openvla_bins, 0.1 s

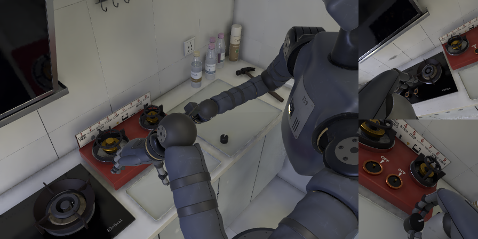R 29 64 1289, 3 74 67, -68 -48 55, 27, tips 15 25 124, 24 67 125, 5 67 125, -10 43 56, -22 41 51. L -84 126 741, 2 74 67, 88 31 -37, 96, tips 15 12 123, 21 -106 124, 4 -106 125, -13 -107 122, -28 -104 102. Base. Camera 1026, -3 -74 -67

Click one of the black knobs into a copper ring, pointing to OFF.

116 128 125 129 118 117 34 128 128 128 128 128 128 128 128 128 128 128 128 128 128 128 128 128 128 128 128 128 255 128 128 128 128 128 128 128 128 128 128 128 128 128 128 128 128 128 128
